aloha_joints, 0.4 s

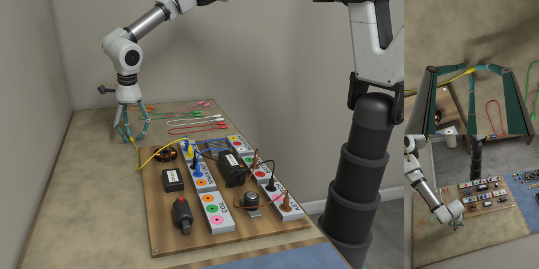R joints 88 68 -117 75 -93 63 -17, 498 -535 5, 0 -15 -99, -89 -45 7, 27, tips 0 -22 200, 14 8 198, -19 12 199. Torso joints 465. Base. Camera 785 384 474, -48 -76 -44, -85 53 0
[1.535, 1.186, -2.045, 1.307, -1.617, 1.095, -0.302, 0.15, 0.000, -0.022, 0.200, 0.014, 0.008, 0.198, -0.019, 0.012, 0.199, 0.465, 0.000, 0.000, 0.000]

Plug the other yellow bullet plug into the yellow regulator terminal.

[1.525, 1.183, -2.045, 1.293, -1.608, 1.087, -0.314, 0.15, 0.000, -0.019, 0.201, 0.015, 0.009, 0.199, -0.016, 0.010, 0.200, 0.465, 0.000, 0.000, 0.000]
